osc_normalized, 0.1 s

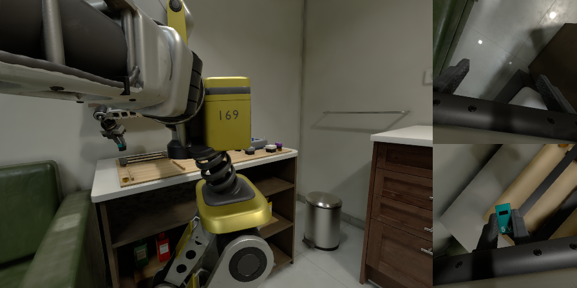R 393 -625 908, -16 -55 -82, -96 29 0, 22. L 403 364 926, 0 0 -100, -65 76 0, 110. Base. Camera 25 505 1075, -14 -97 -18, -99 15 -4

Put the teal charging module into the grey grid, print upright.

[0.037, 0.080, 0.017, -0.003, -0.003, 0.180, 1.00, 0.000, 0.000, 0.000, 0.000, 0.000, 0.000, -1.00, 0.000, 0.000, 0.000]
